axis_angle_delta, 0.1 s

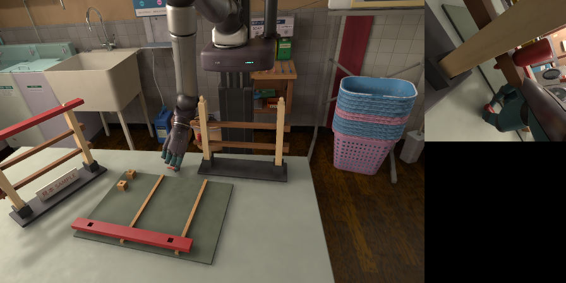R 451 -147 19, 6 -34 -94, 99 16 0, 0, tips 23 34 125, 19 60 125, 5 36 72, -10 40 67, -21 39 59. Base. Camera 1118 176 590, -81 -22 -55, -21 98 -8

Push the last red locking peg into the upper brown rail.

position: 0.0 0.0 1.1; rotation: -0.35 -0.85 -0.39 0.1; thumb: 0.1 0.4 -0.1; index: 0.0 -0.3 -0.1; middle: 0.0 0.0 0.0; ring: 0.0 0.0 0.0; little: 0.0 0.0 0.0
base: 0.0 0.0 0.0
